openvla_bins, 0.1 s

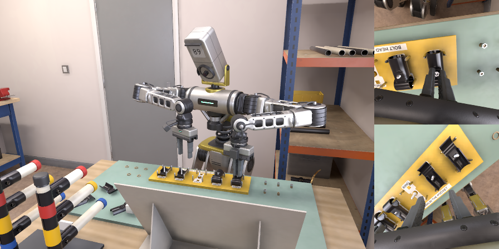R -8 125 1178, 2 96 29, -67 -20 71, 50. L 205 195 1102, 2 96 29, 79 16 -59, 9. Base. Camera 582, -2 -96 -29

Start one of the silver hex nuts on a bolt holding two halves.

128 128 128 128 128 128 116 128 128 128 128 136 130 56 128 128 128
